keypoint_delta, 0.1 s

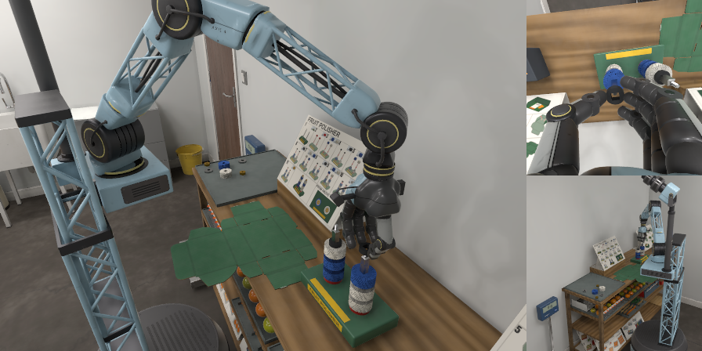R 216 492 602, -2 100 0, -25 -1 97, 28, tips 0 -25 176, 30 18 177, 0 27 178, -30 18 177. Base. Camera 740, -2 45 89, 100 5 0

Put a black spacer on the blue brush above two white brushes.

R500514499497500516504500488t500507497i500500500m500490498r500501500 B500500500
